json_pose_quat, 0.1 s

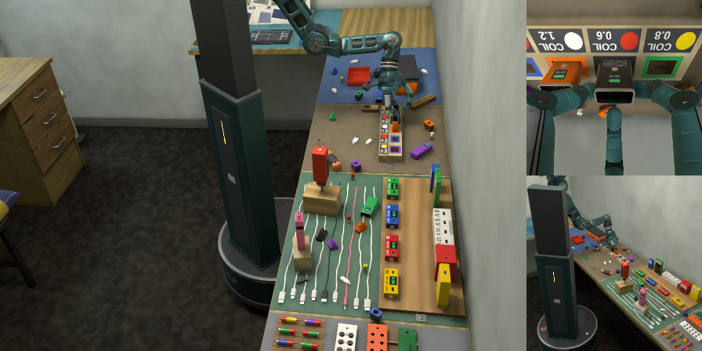R 371 -351 81, 20 -25 -95, 97 20 15, 35, tips 0 -30 152, 27 16 152, -13 8 147. Base. Camera -995 -1464 1148, 44 66 -61, 78 -61 -10
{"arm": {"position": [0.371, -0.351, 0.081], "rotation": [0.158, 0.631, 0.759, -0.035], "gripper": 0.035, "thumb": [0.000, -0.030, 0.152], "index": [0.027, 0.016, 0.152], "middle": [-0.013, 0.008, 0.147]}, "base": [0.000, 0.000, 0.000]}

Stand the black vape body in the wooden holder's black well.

{"arm": {"position": [0.371, -0.350, 0.081], "thumb": [0.000, -0.031, 0.152], "index": [0.028, 0.016, 0.152], "middle": [-0.014, 0.007, 0.147]}}
